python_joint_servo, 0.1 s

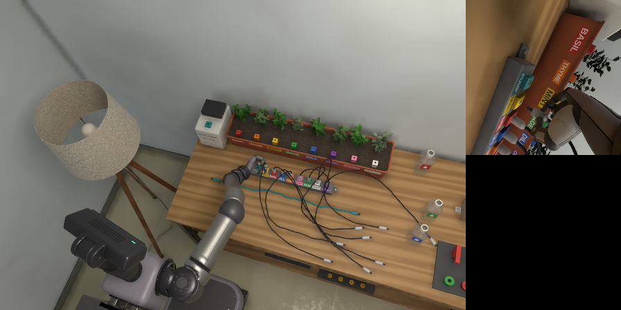R joints 90 14 35 65 28 59 -119, 673 -216 875, 32 -84 -44, 93 36 0, 2, tips 15 28 90, 15 48 91, 6 38 52, -8 37 47. Torso joints 821. Base. Camera 11 -541 2460, 37 28 -89, 34 -93 -15
arm.servo_j([1.577, 0.247, 0.608, 1.135, 0.488, 1.024, -2.078])
arm.gripper.move(0.002)
arm.move_thumb(0.015, 0.028, 0.090)
arm.move_index(0.015, 0.048, 0.091)
arm.move_middle(0.006, 0.038, 0.052)
arm.move_ring(-0.008, 0.037, 0.047)
torso.move(0.821)
base.move(0.000, 0.000, 0.000)

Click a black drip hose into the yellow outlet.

arm.servo_j([1.536, 0.239, 0.613, 1.092, 0.470, 0.997, -2.038])
arm.gripper.move(0.000)
arm.move_thumb(0.015, 0.034, 0.087)
arm.move_index(0.016, 0.042, 0.088)
arm.move_ring(-0.008, 0.036, 0.047)
